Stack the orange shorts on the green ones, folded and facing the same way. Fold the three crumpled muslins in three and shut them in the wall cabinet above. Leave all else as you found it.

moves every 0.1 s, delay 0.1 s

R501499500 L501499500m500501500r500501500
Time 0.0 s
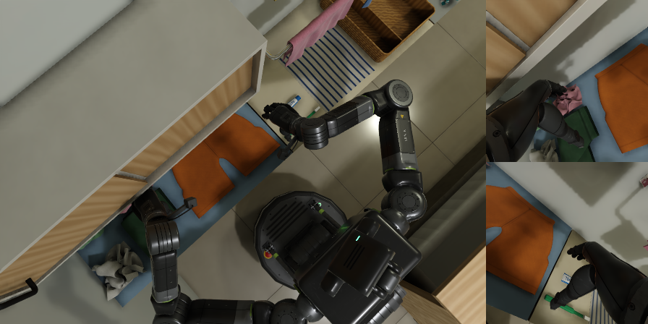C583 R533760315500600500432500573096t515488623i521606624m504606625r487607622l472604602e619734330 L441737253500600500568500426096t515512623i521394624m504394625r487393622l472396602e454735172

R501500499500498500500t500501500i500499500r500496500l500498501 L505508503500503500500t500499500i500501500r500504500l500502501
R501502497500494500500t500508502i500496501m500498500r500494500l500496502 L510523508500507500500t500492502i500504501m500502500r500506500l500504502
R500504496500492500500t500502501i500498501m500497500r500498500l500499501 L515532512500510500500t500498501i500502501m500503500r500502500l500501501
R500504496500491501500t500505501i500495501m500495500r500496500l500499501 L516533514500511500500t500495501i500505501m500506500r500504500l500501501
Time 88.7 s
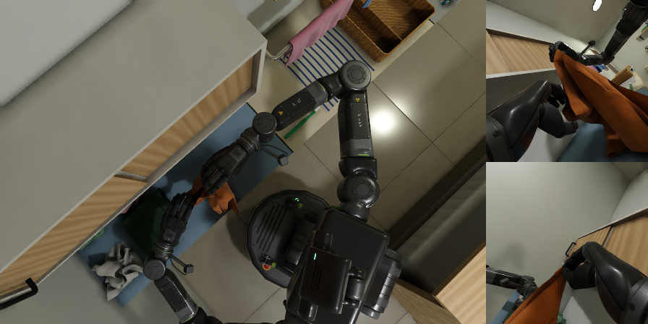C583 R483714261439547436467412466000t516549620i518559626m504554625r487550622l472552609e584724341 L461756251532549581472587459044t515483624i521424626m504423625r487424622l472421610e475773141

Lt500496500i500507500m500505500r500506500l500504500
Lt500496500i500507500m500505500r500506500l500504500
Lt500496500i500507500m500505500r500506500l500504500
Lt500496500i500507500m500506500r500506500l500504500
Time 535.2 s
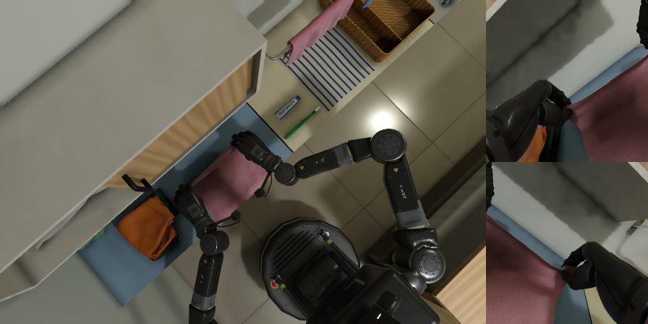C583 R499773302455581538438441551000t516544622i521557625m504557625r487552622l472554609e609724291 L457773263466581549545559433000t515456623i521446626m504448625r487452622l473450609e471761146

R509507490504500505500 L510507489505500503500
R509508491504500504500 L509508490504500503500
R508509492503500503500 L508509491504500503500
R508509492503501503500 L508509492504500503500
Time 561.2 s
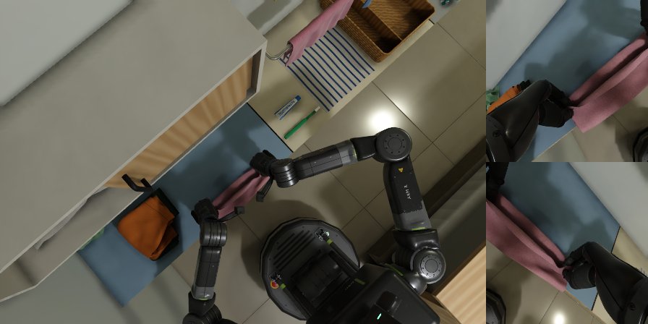C583 R522783279519597485425524562000t515548621i521559626m503554624r488550622l472552610e608718290 L477783243513597480555476420000t516458624i522446626m504449625r488453622l472451610e472756159

R498499502t503512494i499484494m501496498r500502500l500502500 L499499502t500492497i499507497m500501499r500498500l500497500
R498500501501500501500t501498500i499493497m501501500r500506500l500505500 L499500502501500501500t500499499i499502498m500498500r500494500l500495500
R499500501t500487503i499500499m501506501r500510500l499509500 Lt499508501i499494500m500492501r500489500l500490500
R499500501502500501500t500487504i499500499m500505501r500507500 L500500501502500501500t499505501i499498500m500496501r500493500l500493500
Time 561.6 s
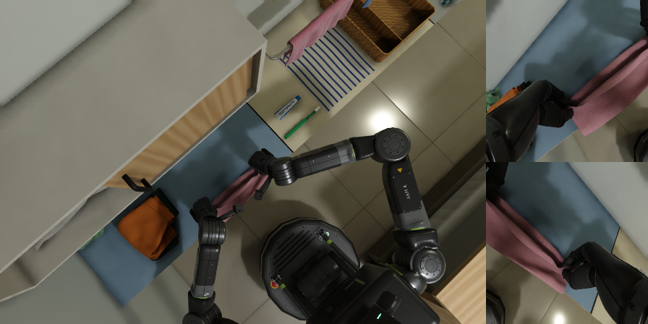C583 R520783280518597485425524562000t515547621i522559626m504554624r488552622l472554610e607718290 L476783244513597480555477420000t516458623i522445626m504448625r488451622l472449610e472756160

R498500501502500502500t500483503i500506500m500508501r500508500l500508500 L499500502t499510501i500493500m500492501r500491500l500492500
R497500501t500493501i500503500m500503500r500503500l501504500 L499500503501500501500t500503500i500498500m500498500r500496500
R496500502501500501500t500494500i500506500m500506500r500506500l501506500 L499499503501500501500t500507500i500493500m500493500r500492500l500492500
R496499502501500502500t500499500i500502500m500502500r500502500l500503500 L498499503502500501500t500501500i500499500m500498500r500498500l500497500
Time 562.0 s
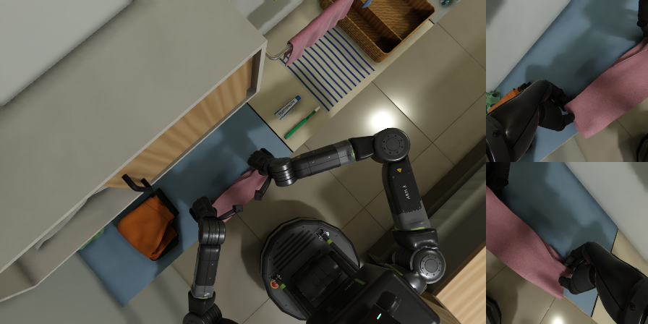C583 R519783281516598487425521563017t515530625i521562625m504562625r488562622l472564610e607719290 L475783245512598482555479420012t515467624i521440626m504440626r488440622l472439610e472757160

R496499503501500502500t500496500i500505500m500505500r500505500l500505500 L498499503502500501500t500506500i500494500m500494500r500494500l500493500
R496499504502500502500t500498500i500503500m500502500r500503500l500502500 L498499504502500502500t500502500i500499500m500499500r500499500l500498500
R495499505503500503500t500497500i500504500m500503500r500504500l500503500 L497499505503500502500t500505500i500495500m500495500r500495500l500495500
R494499506503500504500m500502500 L495499505504500503500t500502500i500498500m500498500r500498500l500499500
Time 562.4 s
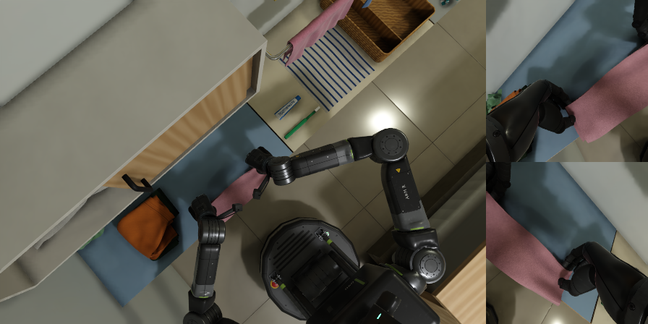C583 R517783283514598489424518563024t515527624i521566625m504567625r487567622l472569610e606719290 L474784247510598485556482419021t515471624i521435626m504435626r488434622l473432610e472757160

R494498507503500504500t500498500m500502500l500502500e499499500 L495498505505500503500t500504500i500496500m500497500r500496500l500497500
R494498506503500504500t500498500i500501500m500502500r500501500l500502500e499498500 L496498505505500503500t500502500i500499500r500499500
R496497503504500505500i500501500r500501500 L498498503505500503500t501502500i500498500m500498500r500498500l500498500
R498497501504500505500t500498500i500502500r500501500l500502500 L500497501505500504500t501502500i500498500m500498500l500498500
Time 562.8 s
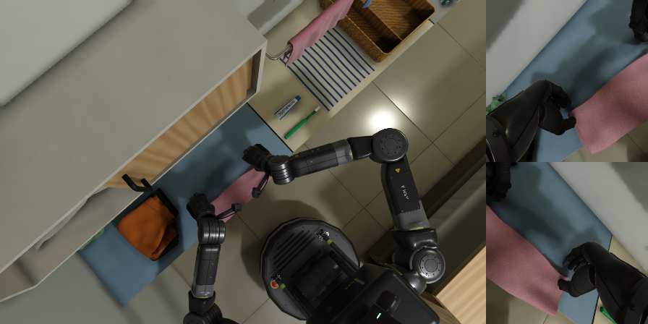C583 R514783286509599493423511563029t515525624i521569625m504569625r487569622l472571610e606719290 L472783250506599491556489418028t514475624i521432626m504432626r488431622l473429610e472757159

R500495500505500506500i500501500m500501500r500501500 L501495501506500505500
R500493498505500506500i500501500m500501500r500501500 L502493500507500505500t500502500m500499500r500499500
R500491497506500507500r500501500 L502491500507500505500
R500489497506500507500t500499500i500501500m500501500r500501500l500501500 L502489500507500505500i500499500m500499500r500498500l500499500
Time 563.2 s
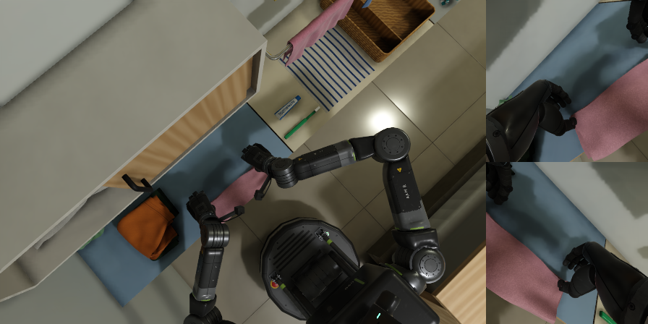C583 R513782286500600500423500564032t515524624i521570625m504570625r487571622l472573610e608719291 L472782251500600500557500418032t515476624i521430626m504430626r488430622l473427610e472759156

R500487497505500507500r500501500 L503488500507500505500t500501500
R500487497505500506500 L503488500507500504500
R500491498 L502491500
L501496500502500501500
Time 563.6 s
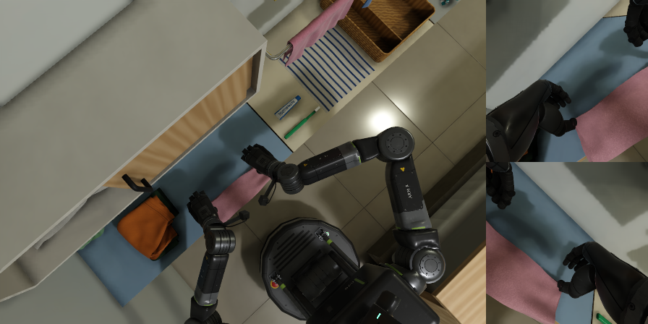C583 R512777286490599508424487563033t514523624i521571625m504571625r487572622l472574610e611719291 L472777251493599510556512418034t515477624i521429626m504429626r487428622l473426610e472760154

R500499500500500501500
hold
hold
R505497491504499504500t501499500i500501500m500501500r500501500l500501500 L511496497505502503500t500501500i500499500m500499500l500499500
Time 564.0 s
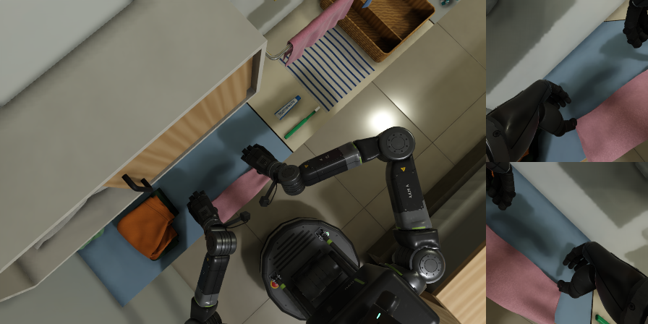C583 R512776286489599509424486563033t514523624i521571625m504571625r487572622l472574610e611719291 L472777251492599512556514418034t515478624i521429626m504429626r487428622l473426610e472760153

R509495483507497509500t501498500i500502500m500502500l500502500e511503502 L520494494509503506500m500498500r500499500l500498500e501506486
R512496480508495511500r500501500 L524496490511504508500i500499500e501509481
R512497481508495511500t500498500r500502500 L522497488512504508500t500502500i500498500m501498500r500498500l500498500
R513500481508496511500i500501500m500501500 L520500486512504507500
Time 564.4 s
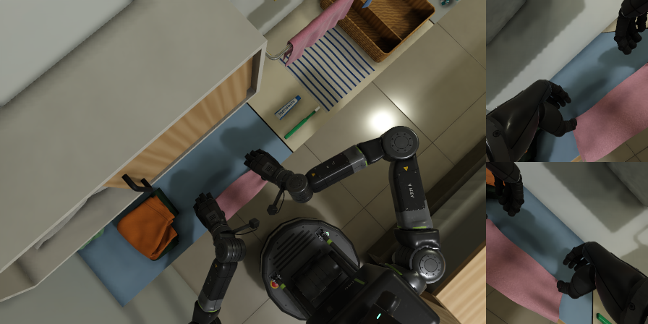C583 R515775281478596517424473558036t515521624i521573625m504573625r487573622l472575610e615721292 L479775250485596523551527419036t515478624i521428626m503427626r487427622l473425610e472762148

R515500481508497511500t500498500i500502500m500502500r500502500l500502500 L519501484512503507500t500502500r500498500l500498500
R519504479508498511500e512519499 L520504480512502507500
R521507478508500511500t500498500r500502500l500502500e509521498 L521506478512501507500t500502500i500498499m500498499r500499500
R517509482508500511500i500501500m500501500r500501500e506523497 L516508482511500506500
